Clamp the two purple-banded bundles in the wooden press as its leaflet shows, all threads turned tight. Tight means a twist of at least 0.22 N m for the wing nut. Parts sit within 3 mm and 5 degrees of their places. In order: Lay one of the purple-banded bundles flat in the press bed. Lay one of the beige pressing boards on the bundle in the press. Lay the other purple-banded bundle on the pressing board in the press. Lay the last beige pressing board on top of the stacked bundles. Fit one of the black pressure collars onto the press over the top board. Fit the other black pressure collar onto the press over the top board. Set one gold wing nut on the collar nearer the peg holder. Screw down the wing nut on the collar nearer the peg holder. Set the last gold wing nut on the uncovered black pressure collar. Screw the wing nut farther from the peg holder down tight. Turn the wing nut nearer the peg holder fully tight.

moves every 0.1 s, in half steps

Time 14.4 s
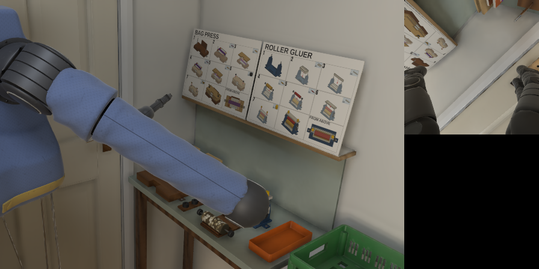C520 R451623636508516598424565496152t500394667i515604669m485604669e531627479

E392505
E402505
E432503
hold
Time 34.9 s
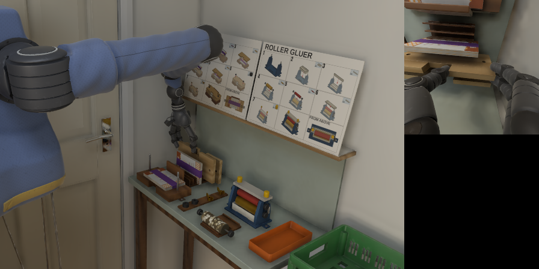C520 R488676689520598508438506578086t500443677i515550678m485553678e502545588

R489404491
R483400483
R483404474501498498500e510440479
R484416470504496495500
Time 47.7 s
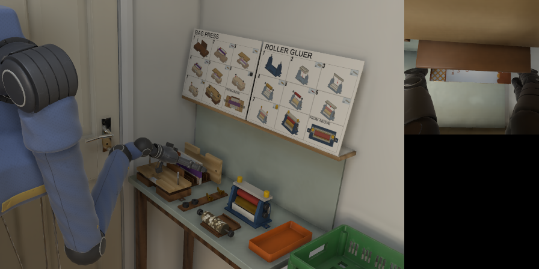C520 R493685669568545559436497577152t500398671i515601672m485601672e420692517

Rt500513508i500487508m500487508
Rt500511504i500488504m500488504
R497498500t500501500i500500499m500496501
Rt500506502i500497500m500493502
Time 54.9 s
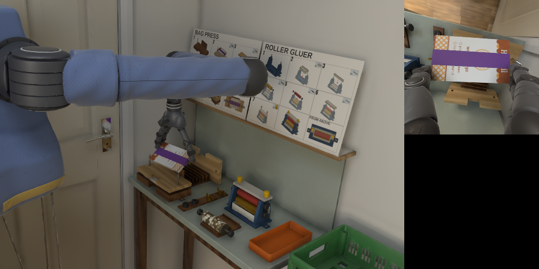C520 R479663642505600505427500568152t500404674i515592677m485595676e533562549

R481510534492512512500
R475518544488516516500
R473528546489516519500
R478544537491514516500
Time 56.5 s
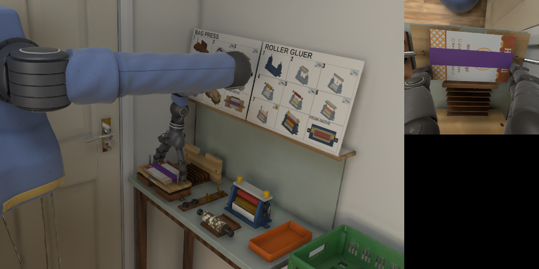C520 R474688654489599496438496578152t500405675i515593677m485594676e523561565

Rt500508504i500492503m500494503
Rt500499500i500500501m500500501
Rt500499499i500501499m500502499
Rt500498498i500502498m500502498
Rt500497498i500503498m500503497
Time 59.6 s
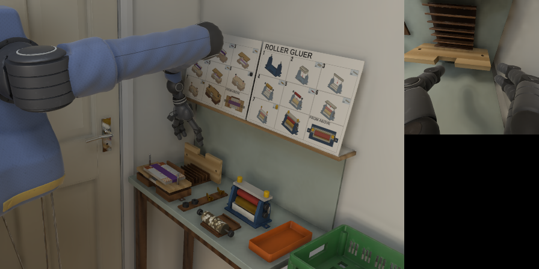C520 R493668694528595514437507577114t500429677i515566678m485566678e502544588

Rt500509501i500493501m500493501
Rt500501500i500499500m500499500
Ri500502500m500502500
hold
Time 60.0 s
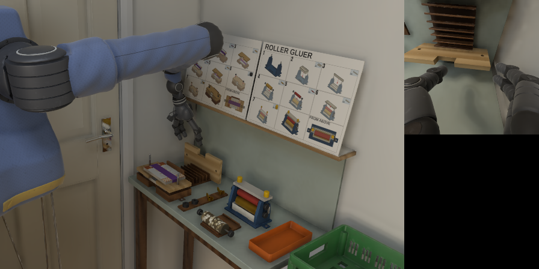C520 R493669694528595514437507577106t500434677i515563678m485563678e502544588

hold
R500514500500502500500
R503532503
R506542505501502498500m500501500
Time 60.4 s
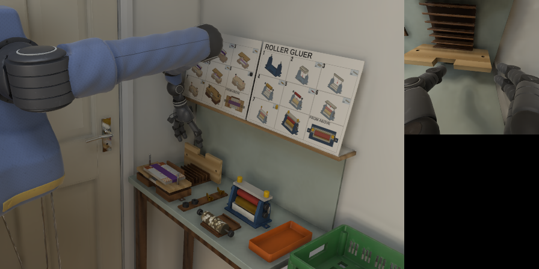C520 R494672694528595514438507578109t500433677i515565678m485565678e501546588

R506540505
R506530502
R503516500
R500506500
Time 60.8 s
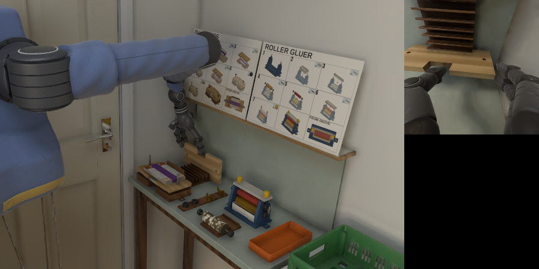C520 R495679696529595514438507578110t500433677i515565678m485565678e501551589

R498500499
hold
hold
Rt500505500i500496500m500497500
Rt500512500i500489500m500489500
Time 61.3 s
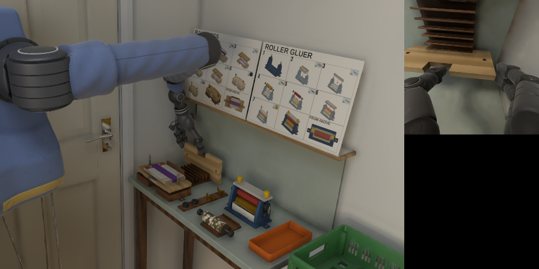C520 R496679695529595514438507578106t500436677i515563678m485564678e501552589

Rt500512500i500488500m500489500
Ri500488500m500489500
Rt500493500i500502500m500489500
Rt500497500i500498500m500499500
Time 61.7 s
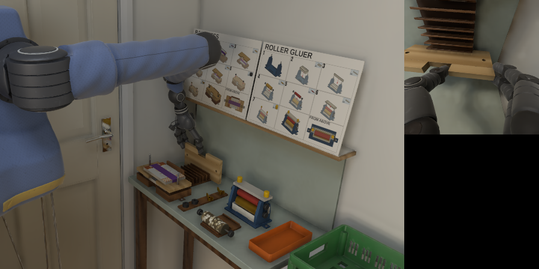C520 R496679695529595514438507578092t500441677i515556678m485554678e501552589

Rt500506501i500495500m500496500
Rt500518499i500485499m500489499
Rt500518499i500484499m500488499
Rt500517499i500482499m500488499
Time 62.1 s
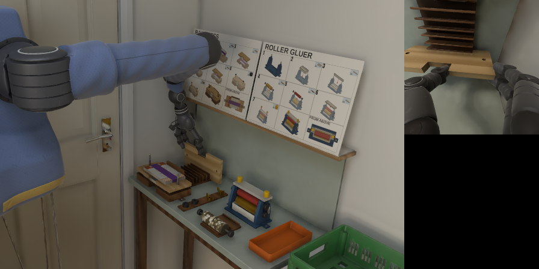C520 R496679695529595514438507578087t500442677i515555678m485548678e501552589

Ri500481499
Rm500491499
hold
R497496500
R497486500e495492503
R497470500
R497444497
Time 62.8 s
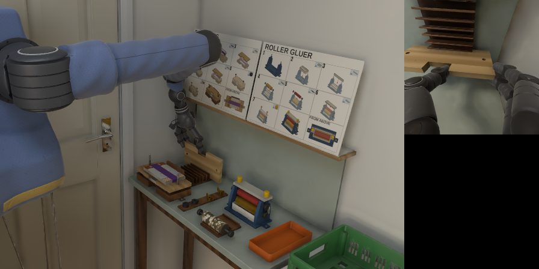C520 R496677696528595515438506579086t500443677i515555678m485547678e501549589

R494422495
R489404491
R482400484e503438487
R481404476501498498500t500517499i500480498m500496500
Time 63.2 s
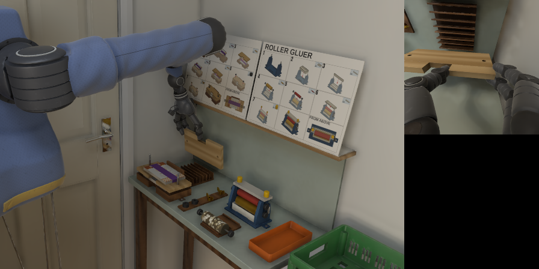C520 R494659693528595515438506578084t500443677i515555678m485544678e504538585

R484414470504496495500
R489436461511492494500
R493460454518486492500
R498480448525482490500
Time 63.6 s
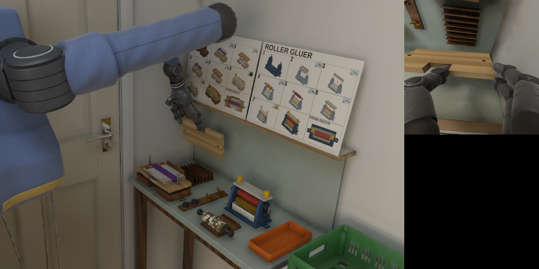C520 R492646686531592526433502575084t500443677i515556678m485544678e512528574

R501492445526480488500e563492422
R500496442527480487500e561496418
R498496445529480488500
R499498443529480488500
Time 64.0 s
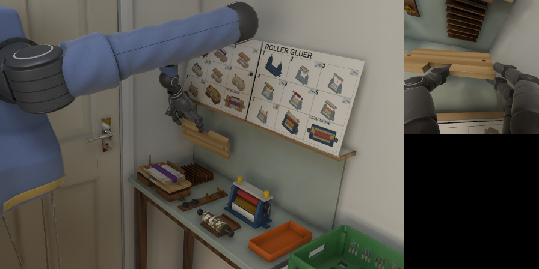C520 R493645674533581549423493563084t500443677i515556678m485544678e525526556

R499496443529480488500
R499496443529480488500e561536397
R502498443530480487500e559542390
R502498449529480488500e555546386
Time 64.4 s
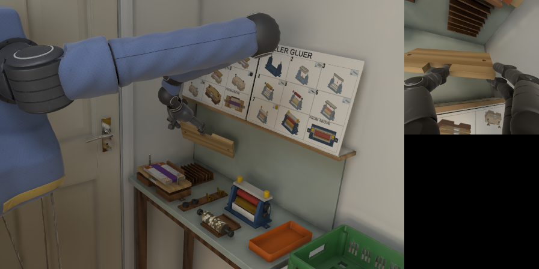C520 R493644664531568567415488551084t500443677i515556678m485544678e538532535

R501498453526482488500e552564380
R498498456525482490500e548586375
R500498457525484490500e540596378
R500498460525484490500e529600385
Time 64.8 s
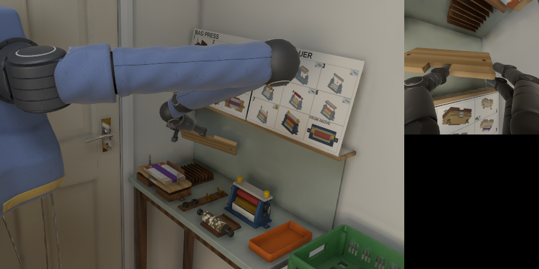C520 R493644655526552581409487538085t500443677i515556678m485544678e547547512

R495502464526486488500e521610404
R488506468527490487500e508618427
R482508479526496486500e497624458
R476512487522502484500e488626489
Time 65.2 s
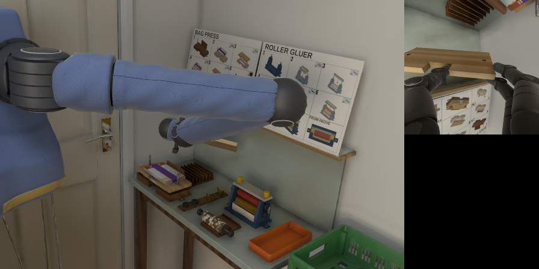C520 R491644647523535591405489529084t500443677i515556678m485544678e549568497

R471518493520506486500e480622520
R465518501520510486500e469622550
R458522506519514485500
R455524509516518485500
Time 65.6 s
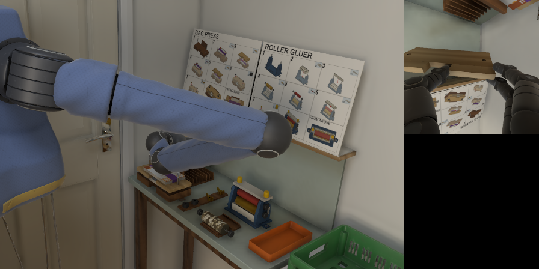C520 R485649646532522592406493534084t500443677i515556678m485544678e544592505

R461522508513516488500
R471516506512514489500
R473512506511512491500e454590531
R473510506508510491500e450598509
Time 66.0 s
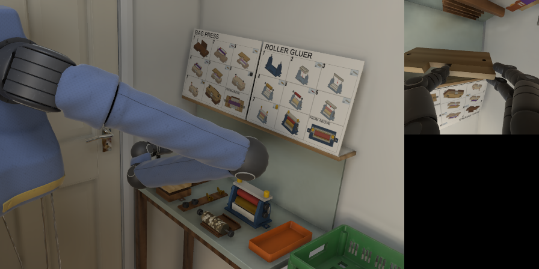C520 R480652647541515590409496542085t500443677i515556678m485545678e533614516

R472510508508510491500e444610488
R473510506508510491500e437616472
R473512506509510492500e430616468
R473514506508510491500e421618466
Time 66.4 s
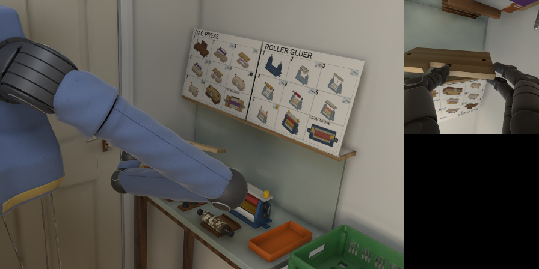C520 R475655648548508587413498549085t500443677i515556678m485545678e520638512

R471512506508510491500e416610472
R472514505508512491500e413598477
R471514506511512491500e412588482
R467516508511512491500e407584485
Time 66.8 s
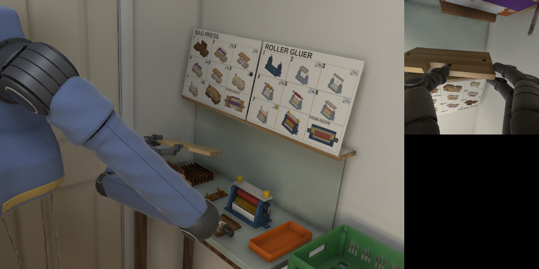C520 R470659649556501583417500556084t500443677i515556678m485545678e501660507

R460520510511514488500e384592489
R454524510512518486500e365594493
R448530511513522485500e350588499
R440534514517524483500e332580507
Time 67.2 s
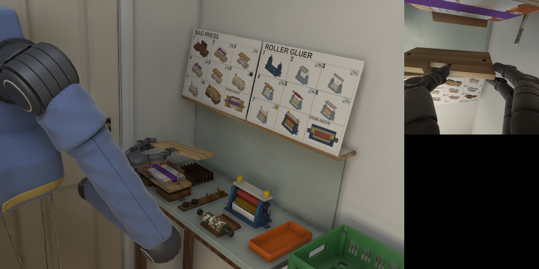C520 R462664651566490575425501566084t500443677i515556678m485545678e473679506

R436536516519526482500e318572514
R435536517519526482500e316556522
R440534514514524483500e332536525
R454526510511518488500e374520523
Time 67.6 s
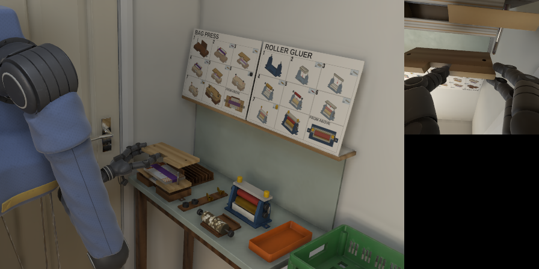C520 R450672654577474559439500579084t500443677i515556678m485545678e435692509

R471514506507510492500e426508515
Re469502508
R496498502500500497500
hold
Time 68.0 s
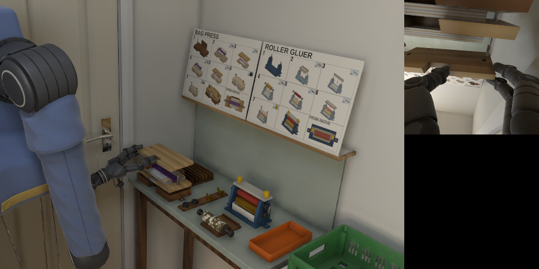C520 R446674655579470554443499582084t500443677i515556678m485545678e425693511

R497496500
hold
R497496500500500497500
hold
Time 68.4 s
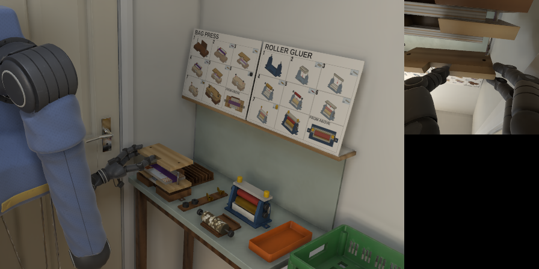C520 R446674655578469554443500582084t500443677i515556678m485545678e425693511

hold
R496498499500500500500e488502495
R496500499500500503500e477504490
R493504499499498504500e472506486
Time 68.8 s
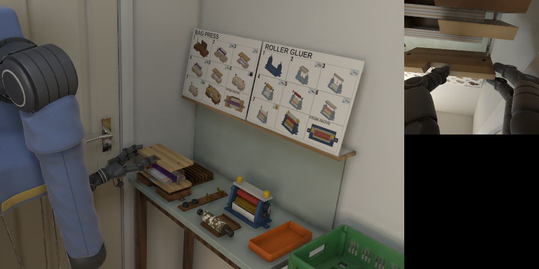C520 R446674655579470554443499582084t500443677i515556678m485545678e423693510

R491508498499498507500e471506485
R493510499499498507500e469506486
R494514500e471504488
R496520499499500502500e472504489
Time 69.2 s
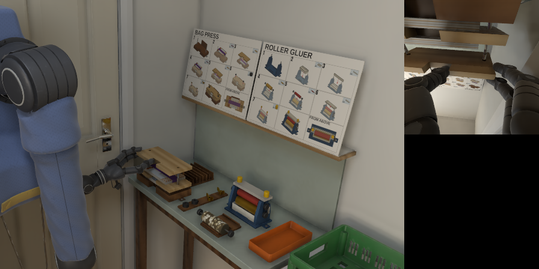C520 R445677655579474555442496582084t500443677i515556678m485545678e416694507

R498524499e471502491
R497532500e462502488
R497538500e455502487
R496532499e460502489
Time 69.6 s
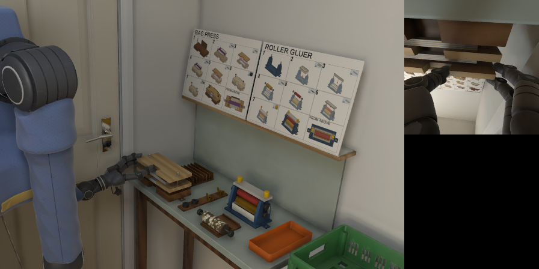C520 R445685655580475555443496582084t500443677i515556678m485545678e407695504

R496518499e473500492
R497508500e486500495
Re498500499
hold
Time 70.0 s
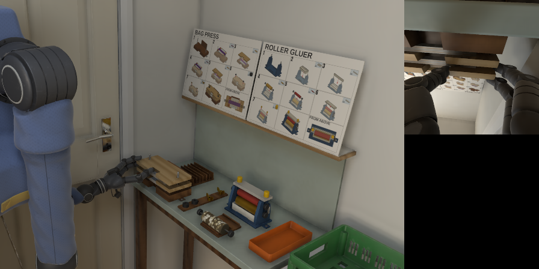C520 R445687655580475555443496582084t500443677i515556678m485545678e403695503

hold
Rt500508500i500490500m500498500
Rt500499500i500499500m500499500
Rt500498500i500501500m500502500
Rt500497500i500502500m500503500
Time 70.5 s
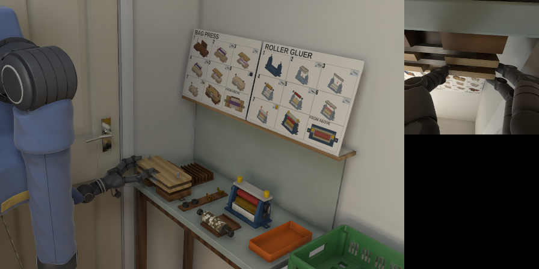C520 R445687655580475555442496582088t500441677i515557678m485545678e404695503

Rt500497500i500503500m500505500
Rt500493500i500507500m500512500
Rt500491500i500511500m500518500
Rt500495500i500507500
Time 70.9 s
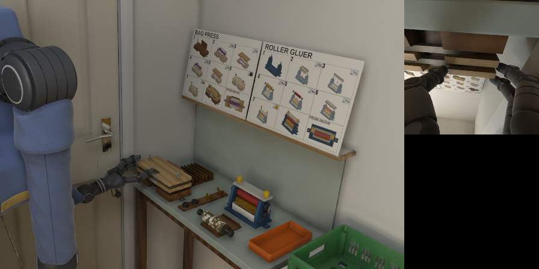C520 R445687655580475555442496582104t500434677i515564678m485556679e404695503

Ri500501500
hold
hold
hold
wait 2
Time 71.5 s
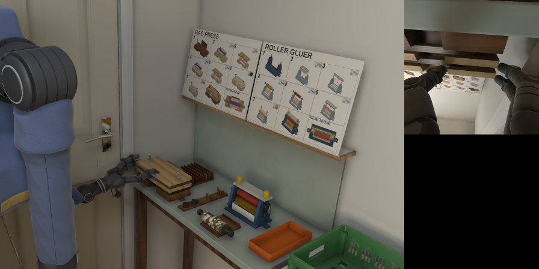C520 R445687655580475555442497582110t500433677i515566678m485565678e404695503

R487496491e475502486
R475494480e456502472
R464486466499496502500e466504454
R464478456497492503500t500507500i500496500m500497500e495506439
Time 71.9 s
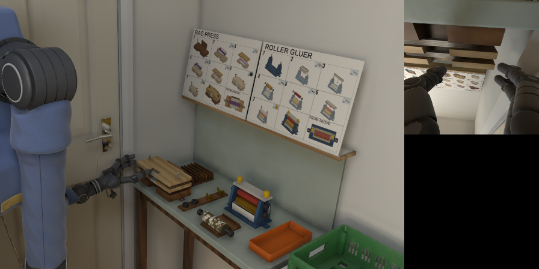C520 R440685650579476556441497581110t500433677i515566678m485565678e398695497

R492466451491486508500t500515500i500488500m500489500e540508418
R522454450485478511500t500513500i500488500m500489500
R544446453484472512500t500507500i500488500m500489500
R554444454483470514500i500488500m500488500
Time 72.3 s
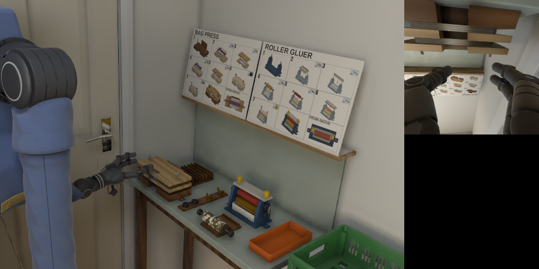C520 R446676640570490571429499570084t500446677i515552678m485553678e411697478

R564448457483472517500t500502500i500488500m500488500
R574452461484472518500t500504500i500488500m500488500
R580458463486474519500t500511500i500488500m500488500
R583464466489476519500t500511500i500488500m500488500e628462429
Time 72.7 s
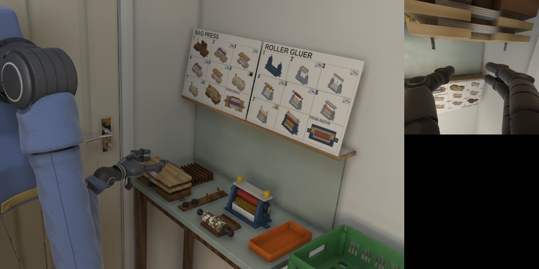C520 R461667632555508583417495555063t500453677i515538678m485538678e436692460

R580468472490480518500t500512500i500488500m500488500
R572472475490482515500t500512500i500488500m500487500
R568474477490484515500t500513500i500489500m500488500
R561476479488484516500t500513500i500495500m500494500
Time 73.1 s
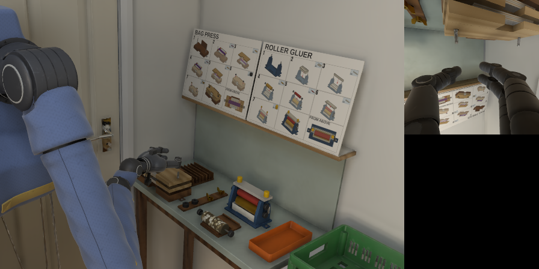C520 R477663627542520588411488545033t500468677i515524678m485524678e464682448

R555480479487484515500t500505500i500499500
R554480478485486514500t500505498i500495499m500495499
R547484480483486514500t500505500i500497500m500498500
R540488482478484513500t500507499i500496499m500496499
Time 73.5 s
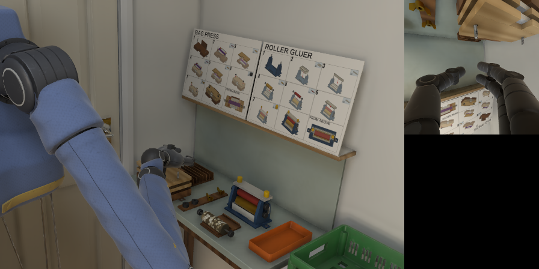C520 R487660622531534589409484538022t500476676i515521678m485520678e492663440

R531494482474486512500t500501500i500500501m500501500
R520498483471488509500t500501500m500501500
R509500487471490506500i500501500
R505504488471490506500e582416546
